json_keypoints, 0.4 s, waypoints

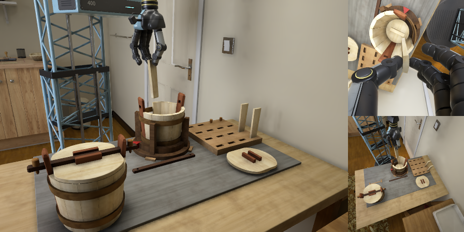R 460 2 359, 5 0 -100, -100 1 -5, 7, tips 0 -17 177, 30 37 178, 0 14 178, -30 36 178. Base. Camera 1130 -682 471, -59 73 -34, 77 63 3
{"arm": {"points": [453.8, 2.5, 478.6, 473.3, 2.2, 359.4, 445.8, 2.4, 358.1], "thumb": [0.0, -17.0, 176.7], "index": [30.3, 36.6, 177.9], "middle": [0.0, 13.8, 178.1], "ring": [-30.3, 36.1, 178.2]}, "base": [0.0, 0.0, 0.000]}

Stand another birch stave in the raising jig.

{"arm": {"points": [431.2, 4.4, 357.9, 447.2, 1.6, 238.6, 427.4, 4.2, 237.5], "thumb": [0.0, -11.8, 175.1], "index": [30.3, 36.8, 178.5], "middle": [0.0, 7.0, 175.4], "ring": [-30.3, 36.9, 177.9]}, "base": [-0.1, -0.2, 0.000]}
